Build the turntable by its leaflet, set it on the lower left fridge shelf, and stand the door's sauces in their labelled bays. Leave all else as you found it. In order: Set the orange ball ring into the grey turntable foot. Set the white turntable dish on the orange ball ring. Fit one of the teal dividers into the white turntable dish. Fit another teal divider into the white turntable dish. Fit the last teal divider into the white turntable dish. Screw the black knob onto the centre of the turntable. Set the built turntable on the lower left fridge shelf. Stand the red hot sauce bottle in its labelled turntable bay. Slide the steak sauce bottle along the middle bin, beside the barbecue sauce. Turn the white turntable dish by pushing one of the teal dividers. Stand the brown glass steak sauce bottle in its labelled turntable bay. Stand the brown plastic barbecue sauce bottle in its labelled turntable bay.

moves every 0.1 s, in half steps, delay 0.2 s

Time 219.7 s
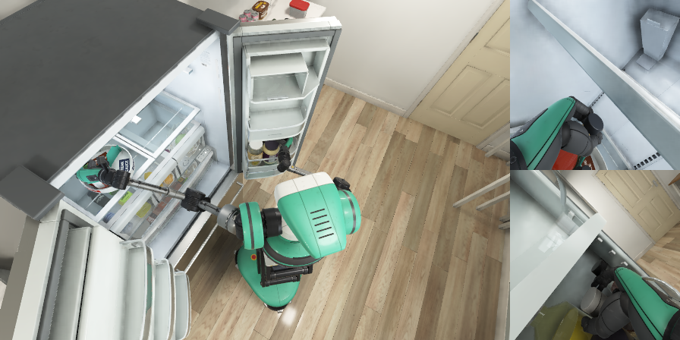C561 R544799482446507584584500554054t515512624i523581625m506581625r490540566l478539560e625822407 L333739396448526582584500554000t515461623i523449624m506457621r490457556l478458551e438789373

Rt500503500i500497500m500497500 L500504500t498485494i499506498m499509493
Rt500505500i500495500m500495500 Lt499495499i500502500m499503498
Rt500505500m500494500 Lt500501500i500499500m500499500
Rt500504500i500495500m500494500 Lt500501500
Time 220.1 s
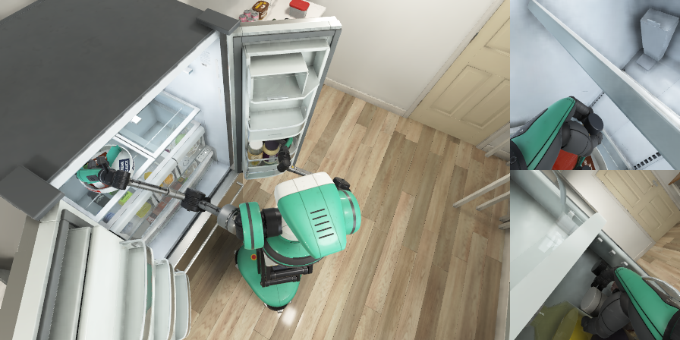C561 R543799482446507584584500554051t515514624i523580625m507580626r490540566l478539560e625822407 L333739396448525582584500554000t515461623i523448624m505457621r490457556l478458551e438789373

Rt500504500i500495500m500494500 Lt500501500i500499500m501499500
Ri500495500m500494500 Lt499502500i500498500m501498500
Rt500499500i500495500m500499499 L500502500t499506500i500493500m501492501r500501501l500501501
Rt500501500i500499500m500498499 Lt499514501i500485501m501476503r500501502l500500503
